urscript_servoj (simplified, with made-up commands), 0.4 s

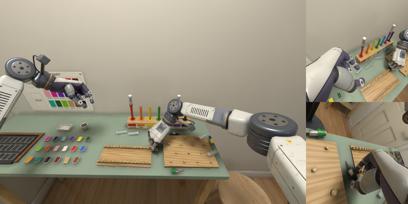R joints 84 19 -100 66 132 -70 -106, 558 -11 23, 11 18 -98, -73 68 4, 14, tips 15 27 125, 15 67 126, 7 44 74, -10 40 66, -21 39 59. L joints 61 49 -26 83 94 -90 21, 585 280 262, -26 -57 -78, -95 31 9, 13, tips 15 -27 124, 15 -66 126, 6 -43 74, -10 -40 66, -21 -39 60. Torso joints 626. Base. Camera 139 1 558, 84 1 -55, 1 -100 0
right: servoj([1.4653, 0.3390, -1.7535, 1.1476, 2.3053, -1.2245, -1.8576])
right: rq_move(219)
right: set_thumb([0.015, 0.027, 0.125])
right: set_index([0.015, 0.067, 0.126])
right: set_middle([0.007, 0.044, 0.074])
right: set_ring([-0.010, 0.040, 0.066])
right: set_little([-0.021, 0.039, 0.059])
left: servoj([1.0698, 0.8632, -0.4472, 1.4505, 1.6366, -1.5645, 0.3614])
left: rq_move(220)
left: set_thumb([0.015, -0.027, 0.124])
left: set_index([0.015, -0.066, 0.126])
left: set_middle([0.006, -0.043, 0.074])
left: set_ring([-0.010, -0.040, 0.066])
left: set_little([-0.021, -0.039, 0.060])
set_torso([0.626])
set_base([0.000, 0.000, 0.0000])

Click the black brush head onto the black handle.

right: servoj([1.4519, 0.3352, -1.7523, 1.1382, 2.2978, -1.2196, -1.8657])
right: rq_move(255)
right: set_thumb([0.015, 0.032, 0.124])
right: set_index([0.015, 0.059, 0.125])
right: set_middle([0.007, 0.043, 0.074])
right: set_ring([-0.010, 0.041, 0.066])
right: set_little([-0.021, 0.039, 0.060])
left: servoj([1.0702, 0.8626, -0.4476, 1.4495, 1.6363, -1.5645, 0.3609])
left: set_thumb([0.015, -0.026, 0.124])
set_base([0.000, 0.000, -0.0001])
